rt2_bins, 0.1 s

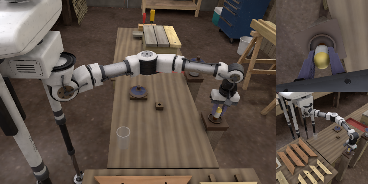R 921 17 88, 0 0 -100, -99 13 0, 27. Base. Camera 479 -608 720, 7 77 -63, 100 -5 5

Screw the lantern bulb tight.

0 128 128 128 128 128 87 254 128 128 128
